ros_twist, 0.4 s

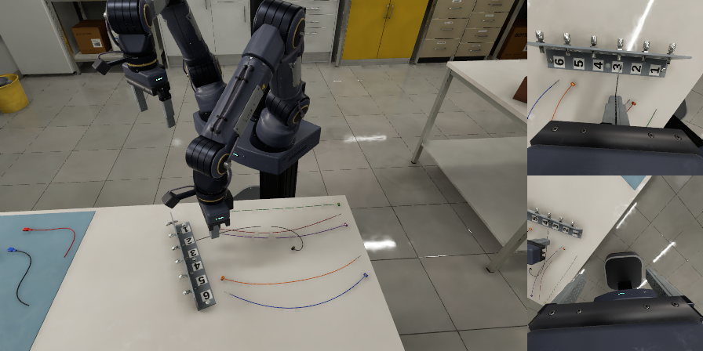R 439 72 255, 0 0 -100, 0 -100 0, 110. L 502 327 55, 6 -3 -100, -43 -90 0, 0. Camera 767 721 634, -57 -50 -66, -66 75 0

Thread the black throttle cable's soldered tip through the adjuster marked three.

right_twist: {linear: {x: 0.000, y: 0.000, z: 0.000}, angular: {x: 0.00, y: 0.00, z: 0.00}}
right_gripper: {position: 0.110}
left_twist: {linear: {x: 0.009, y: -0.005, z: 0.000}, angular: {x: -0.02, y: -0.01, z: 0.07}}
left_gripper: {position: 0.004}
